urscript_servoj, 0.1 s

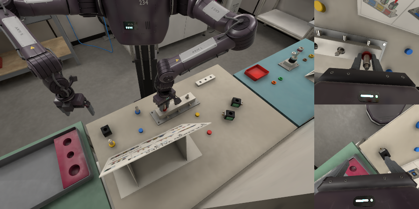R joints 112 57 -128 109 -68 5 139, 442 -292 1003, 0 0 -100, 0 100 0, 110. L joints 91 33 -119 116 -63 -12 26, 361 115 918, 0 0 -100, 59 -80 0, 30. Torso joints 835. Base. Camera 844 86 1620, -58 -1 -81, 1 100 -2
servoj([1.9630, 0.9988, -2.2362, 1.9108, -1.1866, 0.0882, 2.4311]) # right
rq_move(0) # right
servoj([1.5829, 0.5688, -2.0758, 2.0159, -1.1067, -0.2044, 0.4619]) # left
rq_move(186) # left
set_torso([0.835])
set_base([0.000, 0.000, 0.0000])

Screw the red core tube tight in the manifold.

servoj([1.9669, 0.9997, -2.2347, 1.9114, -1.1908, 0.0916, 2.4307]) # right
servoj([1.6422, 0.5316, -2.1406, 2.0225, -1.0634, -0.1743, -0.0034]) # left
rq_move(255) # left
set_torso([0.833])
set_base([0.000, 0.000, -0.0002])
